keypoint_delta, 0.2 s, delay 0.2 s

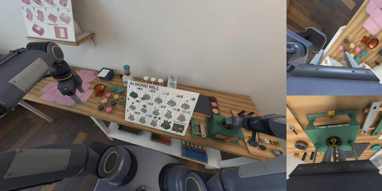R 535 553 249, 12 89 44, -97 0 25, 19. L -322 376 314, 1 100 -1, -27 1 96, 70. Base. Camera 657, 0 76 65, 100 0 0

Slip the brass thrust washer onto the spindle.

R501504501493503499504502496 L500500500500500500500500500
